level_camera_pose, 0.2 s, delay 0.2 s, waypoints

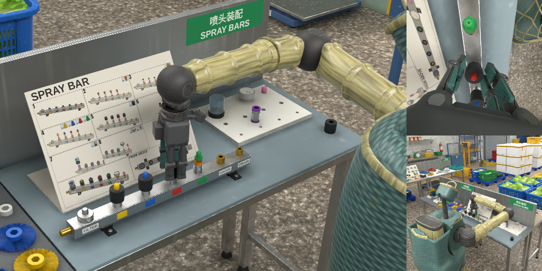R -32 961 1362, -1 100 0, 28 0 -96, 41. Base. Camera 1050, 2 54 84, 100 -4 0
R492740590499600500528500404041 B500500500

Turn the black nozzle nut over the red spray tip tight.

R492740590499600500528500404024
